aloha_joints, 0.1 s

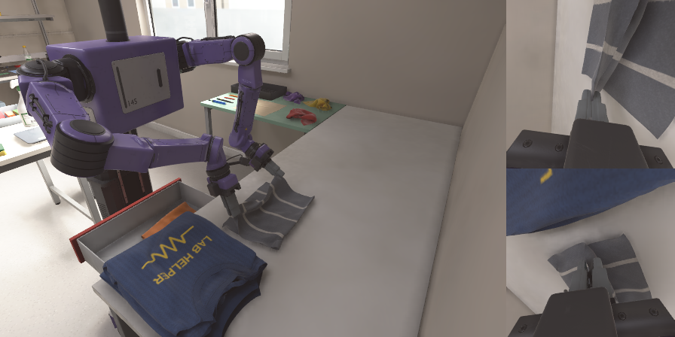R joints 79 26 71 106 -104 -83 -137, 465 -43 864, 34 0 -94, -90 30 -32, 10. L joints 105 0 -1 117 -29 86 -115, 496 240 852, 87 -6 -50, -49 4 -87, 3. Torso joints 826. Base. Camera 843 -617 1416, -41 76 -50, 88 48 0
[1.833, -0.007, -0.022, 2.045, -0.512, 1.503, -2.001, 0.03, 1.382, 0.461, 1.237, 1.852, -1.821, -1.441, -2.389, 0.11, 0.826, 0.000, 0.000, 0.000]

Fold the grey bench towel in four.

[1.738, -0.039, -0.038, 2.013, -0.547, 1.643, -2.037, 0.06, 1.342, 0.445, 1.189, 1.852, -1.915, -1.414, -2.355, 0.03, 0.826, 0.000, 0.000, 0.000]
